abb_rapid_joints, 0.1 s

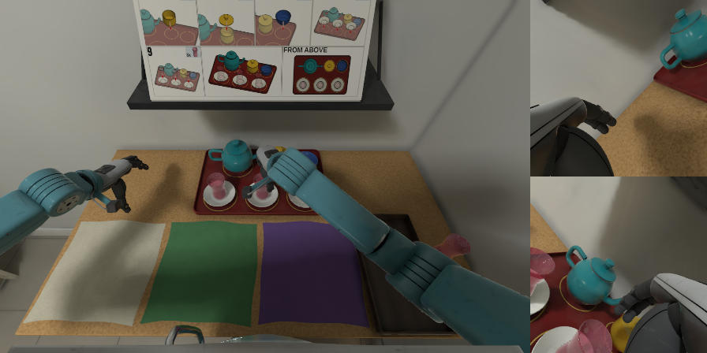R joints 36 8 -50 97 0 -74 41, 519 -1 116, 17 4 -98, 96 23 18, 69, tips 15 5 124, 21 89 126, 4 89 125. L joints 15 60 -29 106 32 -43 36, 493 358 93, 17 -1 -98, -98 9 -17, 96, tips 16 18 119, 21 -111 121, 4 -112 122. Torso joints 366. Base. Head 0 52. Camera 124 0 615, 61 0 -79, 0 -100 0
T_ROB_R: MoveAbsJ [36.2,8.1,-50.1,97.0,0.1,-73.5,40.6], vmax, fine, tool0;
T_ROB_R: g_MoveTo 69.4;
T_ROB_R: Set_thumb [14.7,4.6,124.2];
T_ROB_R: Set_index [21.0,88.8,125.6];
T_ROB_R: Set_middle [4.1,89.2,125.4];
T_ROB_L: MoveAbsJ [15.4,60.0,-28.7,106.4,31.7,-42.7,35.6], vmax, fine, tool0;
T_ROB_L: g_MoveTo 96.0;
T_ROB_L: Set_thumb [15.5,18.2,119.3];
T_ROB_L: Set_index [21.4,-111.4,121.2];
T_ROB_L: Set_middle [3.8,-112.2,122.4];
Set_torso [365.8];
Set_base [0.0,0.0,0.0];
Set_head [0.1,52.1];

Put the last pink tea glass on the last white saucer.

T_ROB_R: MoveAbsJ [32.6,12.5,-47.8,104.1,-1.8,-77.3,42.7], vmax, fine, tool0;
T_ROB_R: g_MoveTo 69.6;
T_ROB_R: Set_thumb [14.8,4.7,124.3];
T_ROB_R: Set_index [21.0,89.0,125.6];
T_ROB_R: Set_middle [4.2,89.4,125.5];
T_ROB_L: MoveAbsJ [15.4,60.0,-28.7,106.4,31.6,-42.8,35.6], vmax, fine, tool0;
T_ROB_L: Set_thumb [15.6,18.2,119.3];
T_ROB_L: Set_index [21.3,-111.2,121.3];
T_ROB_L: Set_middle [3.8,-112.2,122.3];
Set_base [-0.1,0.0,0.0];
